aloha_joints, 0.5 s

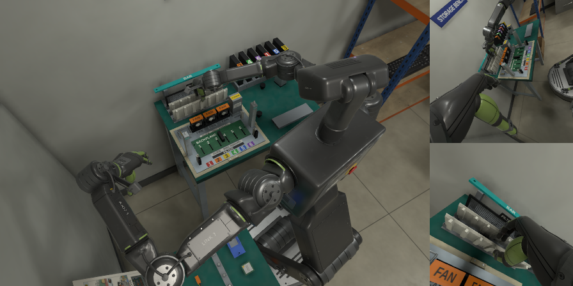R joints 79 5 -95 62 -134 70 -101, 628 3 76, -1 0 -100, 98 -20 -1, 26, tips 15 26 124, 23 67 126, 6 68 125, -10 40 66, -21 39 60. L joints 136 97 -116 98 -61 89 128, 346 448 270, -1 -1 -100, -49 87 -1, 96, tips 15 12 123, 21 -106 124, 4 -106 125, -13 -107 122, -28 -104 102. Torso joints 463. Base. Camera -139 502 1136, 42 -31 -85, -63 -78 -2
[2.370, 1.693, -2.017, 1.718, -1.061, 1.559, 2.226, 1.00, 0.015, 0.012, 0.123, 0.021, -0.106, 0.124, 0.004, -0.106, 0.125, -0.013, -0.107, 0.122, -0.028, -0.104, 0.102, 1.384, 0.093, -1.651, 1.088, -2.331, 1.217, -1.758, 0.27, 0.015, 0.026, 0.124, 0.023, 0.067, 0.126, 0.006, 0.068, 0.125, -0.010, 0.040, 0.066, -0.021, 0.039, 0.060, 0.463, 0.000, 0.000, 0.000]

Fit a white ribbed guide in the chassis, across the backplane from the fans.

[2.370, 1.692, -2.016, 1.718, -1.061, 1.559, 2.228, 1.00, 0.015, 0.012, 0.123, 0.021, -0.106, 0.124, 0.004, -0.106, 0.125, -0.013, -0.107, 0.122, -0.028, -0.104, 0.102, 1.322, 0.076, -1.658, 1.041, -2.390, 1.164, -1.751, 0.18, 0.015, 0.030, 0.124, 0.023, 0.061, 0.126, 0.006, 0.063, 0.125, -0.010, 0.040, 0.067, -0.021, 0.039, 0.059, 0.462, 0.000, 0.000, 0.000]
